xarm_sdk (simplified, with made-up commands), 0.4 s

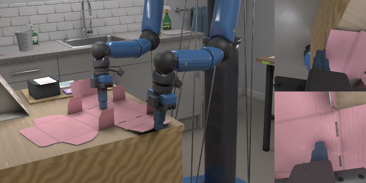R 504 -98 17, 14 17 -97, 2 -98 -17, 0. L 504 244 25, 6 -14 -99, 1 -99 14, 0. Base. Camera 1251 1111 484, -58 -76 -28, -78 62 -5
right.set_servo_cartesian([504.0, -98.4, 16.7, -169.9, -8.2, -0.2])
right.set_gripper_position(0)
left.set_servo_cartesian([504.3, 244.1, 25.0, 172.2, -3.2, 0.9])
left.set_gripper_position(0)
base.move(0.0, 0.0, 0.0)

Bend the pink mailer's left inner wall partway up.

right.set_servo_cartesian([504.1, -98.5, 8.4, -169.9, -8.2, -0.2])
left.set_servo_cartesian([505.7, 222.9, 59.0, 155.7, -2.9, 1.8])
left.set_gripper_position(4)
base.move(0.0, -0.1, 0.0)
